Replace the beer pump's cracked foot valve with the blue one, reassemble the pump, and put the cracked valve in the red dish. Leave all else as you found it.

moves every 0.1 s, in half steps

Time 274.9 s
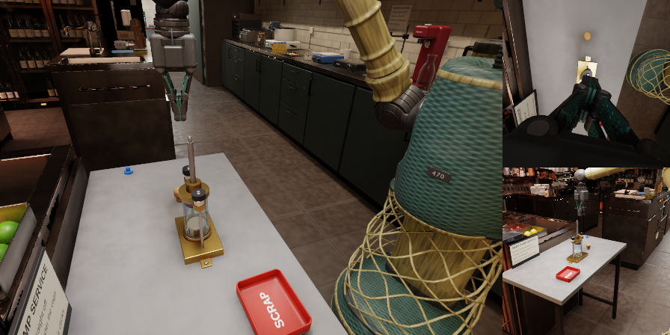C529 R464545393500600500598500522000e550461474

R545502407500484500500
R541506421500490500500
R526522449500494500500
R511538476
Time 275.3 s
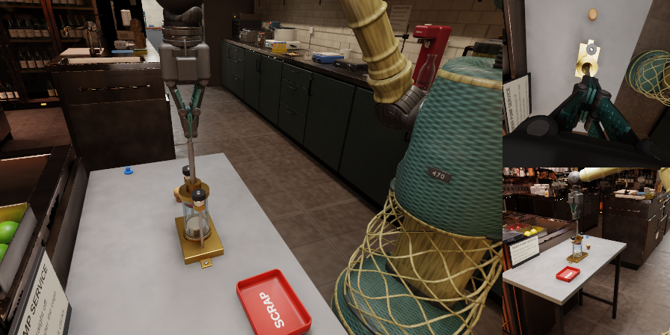C529 R471548378500600501596500529000e552462464

R502548494
R500550500
R500556502
R498562502
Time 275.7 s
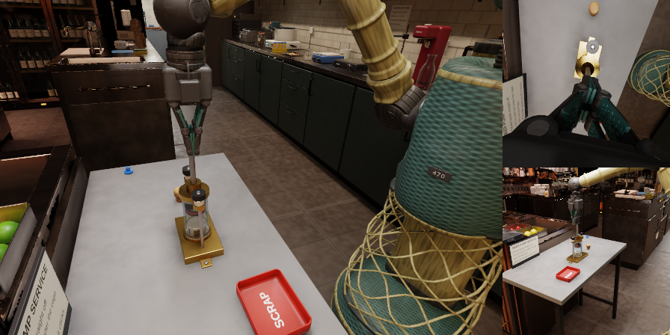C529 R471557378500600501596500529000e550463462

R498560502
R498550502
R498534502
R498520502
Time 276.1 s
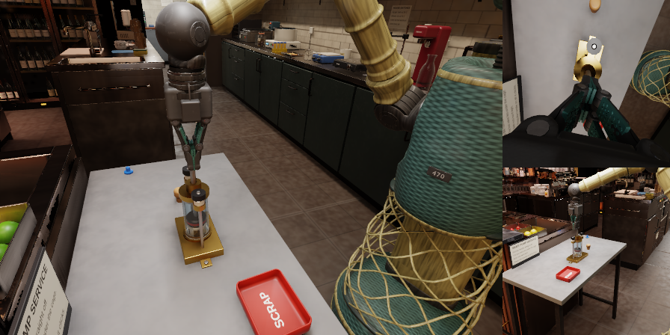C529 R471564378500600501596500529000e548465461

hold
hold
R502492494498500500532
R507478482
R517486463
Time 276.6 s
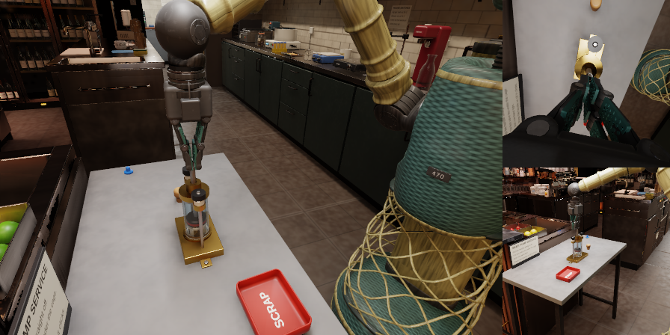C529 R472562376500600500596500529014e548465461

R526512449
R517546461
R504562486
R500560502
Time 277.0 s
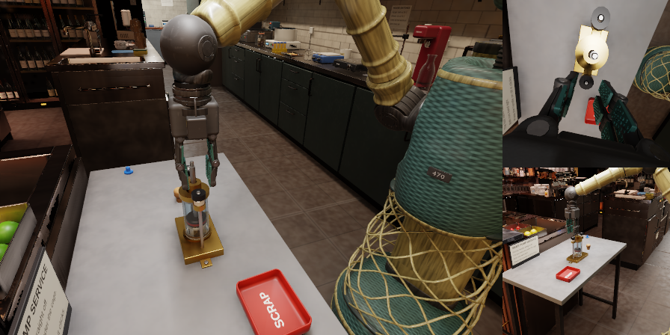C529 R475570369500600500596500529038e548467454

R500546502
R500524498500500500500
hold
hold
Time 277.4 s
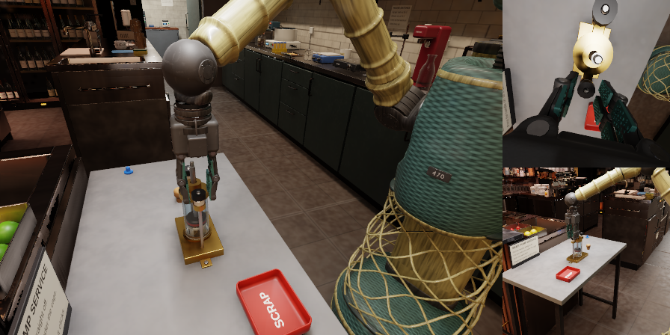C529 R475576369500600500596500529038e546469453

hold
R500498500500496500462
R500498500500486500500
R500500500500452500500
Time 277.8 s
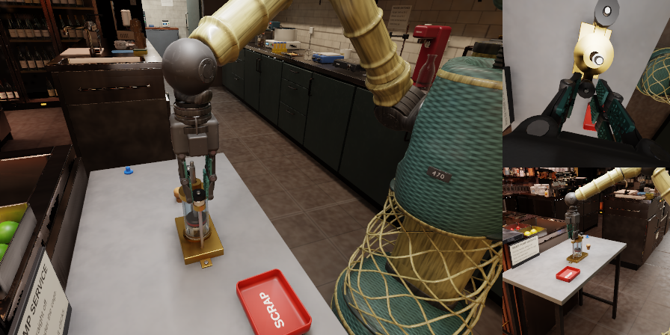C529 R475576369500600500594500533025e545469454

R502500500500414500500
R502500500500396498500
R502500500500392498500
R502500498500392498500
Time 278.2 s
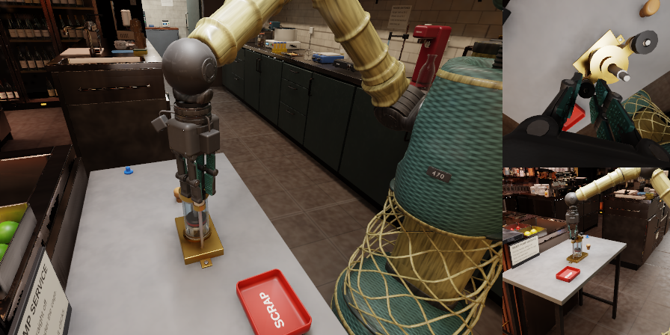C529 R475576369500600500551500586025e537474463

R502502498500394498500
R502502498500394498500
R502502498500400498510
R502502498500434498500e471530525
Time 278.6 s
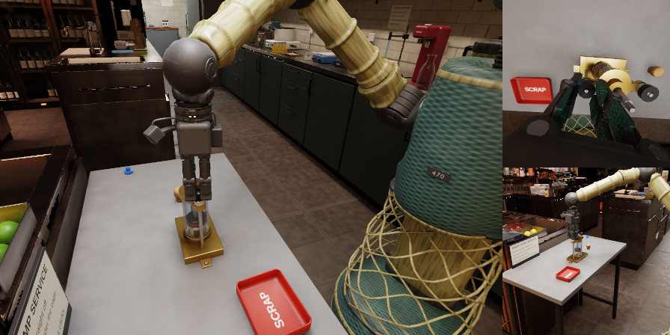C529 R475576369500600500476500597031e529482471

R500502498500472498500
R502500494500492500500
R502498488500498500500
R485498482
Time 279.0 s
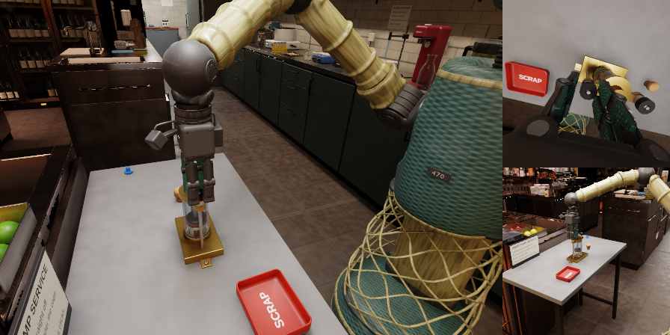C529 R475576368500600500463500593036e527484471

R465498481
R466498493
R486498512
R515498520
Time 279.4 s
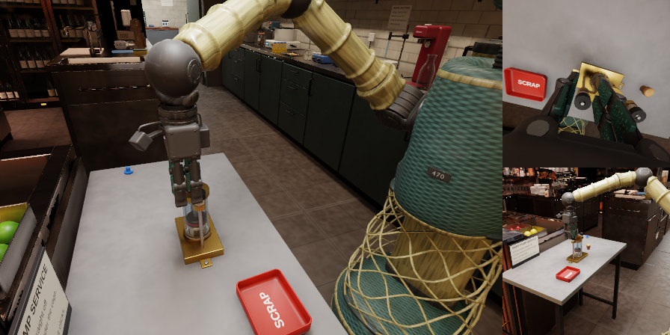C529 R469576368500600500463500593035e525486469

R539498523
R551498526
R551498522
R536498503
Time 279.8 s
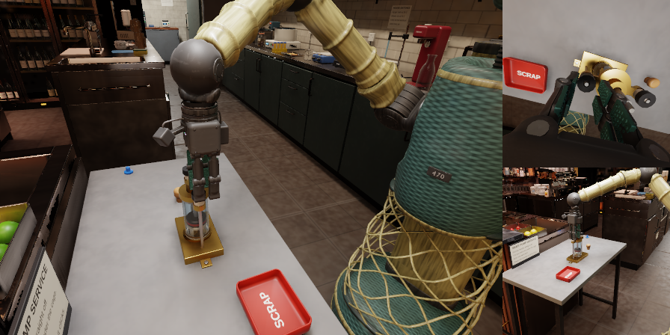C529 R479576372500600500463500593035e528482475

R515498484
R487500474
R463502475
R451500474
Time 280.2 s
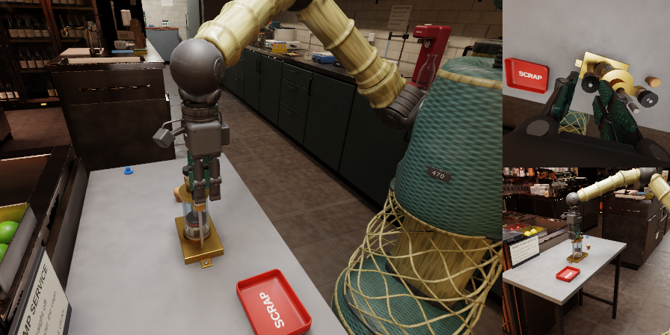C529 R477576369500600501464500593036e528483472

R451502472
R466502491
R486500510
R515500520
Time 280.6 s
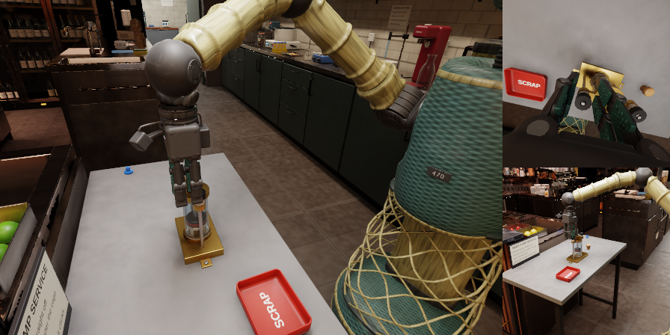C529 R469576367501600501463500593035e526486469

R537498527e509484540
R549498526
R549498520
R536498501
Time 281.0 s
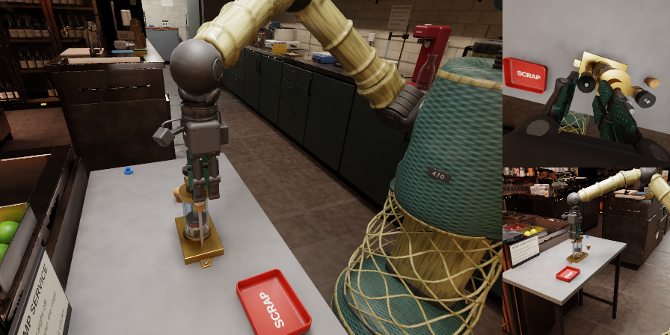C529 R478576372500600500463500593035e528482475

R517498485
R487500476
R467502477
R470502487
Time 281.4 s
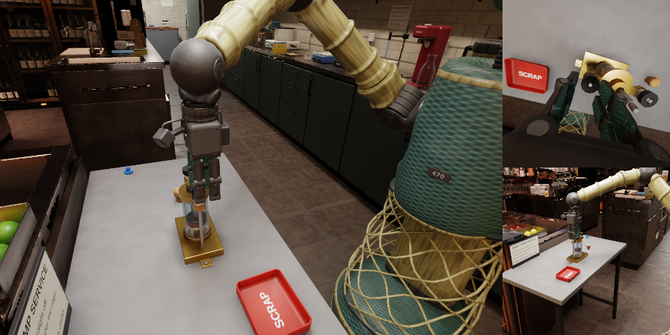C529 R478576370500600501464499593036e528483472

R486502498
R496498504
hold
R500500502
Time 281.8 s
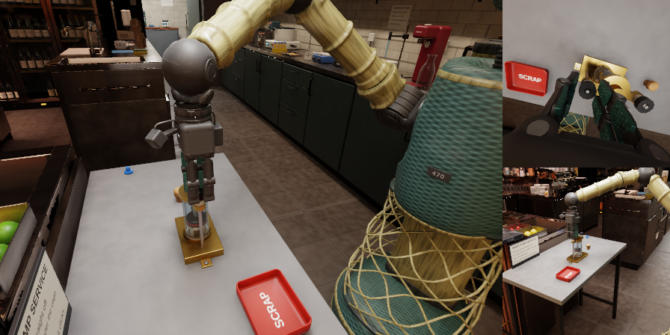C529 R475576369500600500463500593035e527484472

hold
hold
R502498494
R500498488
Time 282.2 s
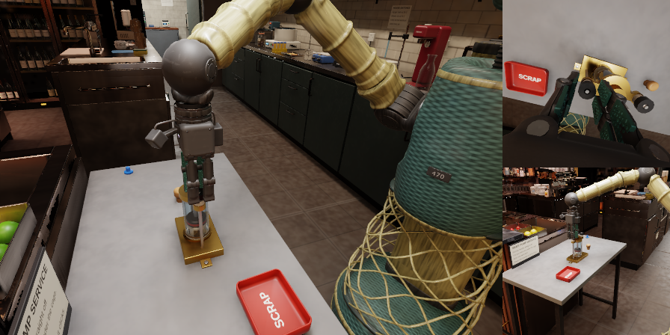C529 R475576369500600500463500593035e527484472

R483498483
R463498481
R466500493
R486500512
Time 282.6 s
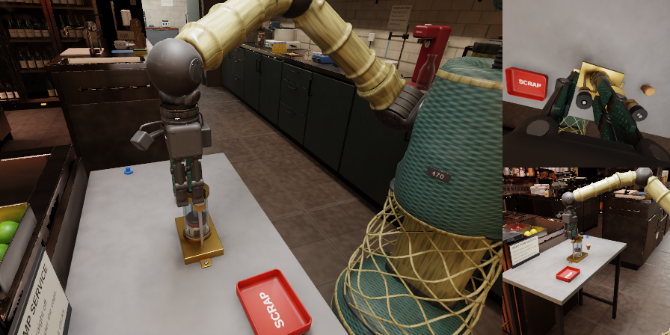C529 R469576367501600500464500593035e526486468

R515498522
R539496525
R551498526
R549498524
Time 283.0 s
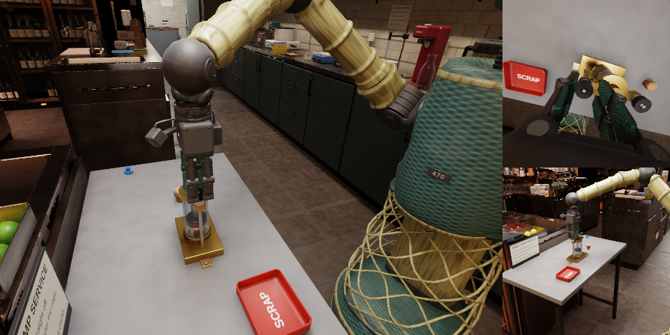C529 R476576371500600500464500593036e528483474

R536498505e506492510
R517500485
R487502476
R463500475
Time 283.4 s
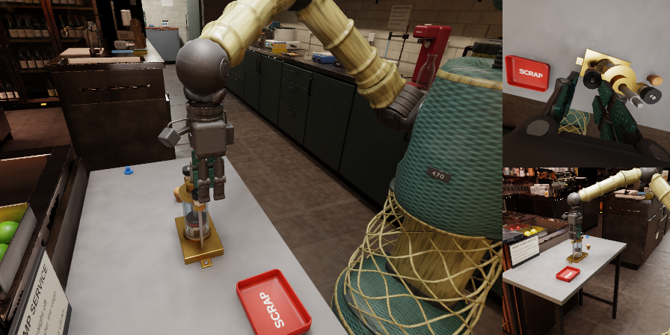C529 R479576370500600500464500593036e528482474

R451500474
R453500474
R466500493
R486500510
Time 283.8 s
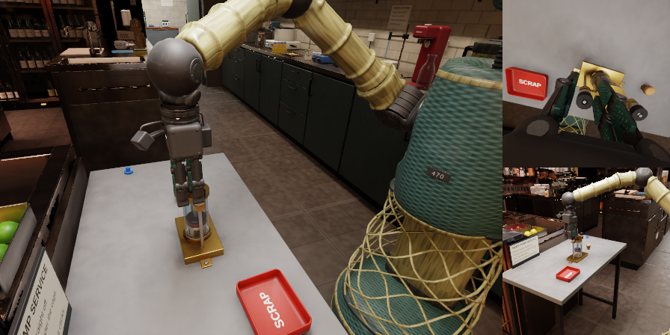C529 R470576367501600501464500593035e525486468

R513500522
R539498525
R551498526
R551498524
